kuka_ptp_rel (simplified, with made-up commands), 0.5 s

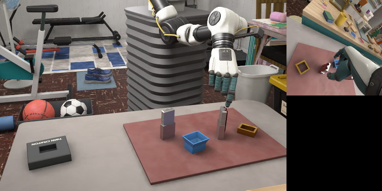R joints 34 -11 75 -32 -77 37, 604 -207 144, 0 0 -100, 82 -58 0, 38, tips 15 10 124, 15 84 125, 6 44 74, -10 40 66, -21 39 60. Torso joints 341. Base. Camera 1145 -783 487, -80 45 -41, 49 87 0

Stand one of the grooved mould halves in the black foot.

PTP_REL {A1 -0.31, A2 0.05, A3 -0.03, A4 0.00, A5 0.32, A6 0.13}
